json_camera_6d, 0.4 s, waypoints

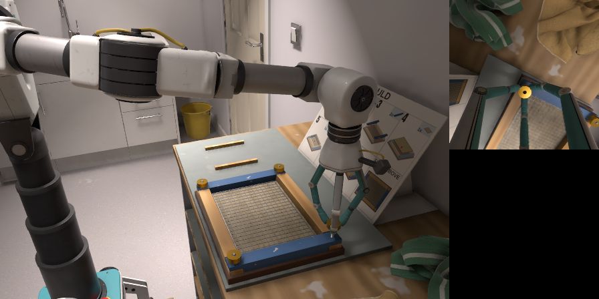R 234 156 791, 5 88 46, -97 15 -17, 23, tips 0 -16 199, 16 9 199, -16 9 199. Base. Camera 1459, -6 -88 -47
{"arm": {"position": [0.234, 0.156, 0.791], "rotation": [0.220, 0.443, -0.869, -0.974, 0.147, -0.171], "gripper": 0.023, "thumb": [0.000, -0.016, 0.199], "index": [0.016, 0.009, 0.199], "middle": [-0.016, 0.009, 0.199]}, "base": [0.000, 0.000, 0.000]}

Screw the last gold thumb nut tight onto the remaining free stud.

{"arm": {"position": [0.234, 0.170, 0.798], "rotation": [0.221, 0.443, -0.869, -0.974, 0.149, -0.172], "gripper": 0.009, "thumb": [0.000, -0.004, 0.195], "index": [-0.003, -0.001, 0.192], "middle": [0.002, 0.000, 0.192]}, "base": [0.000, 0.000, 0.000]}
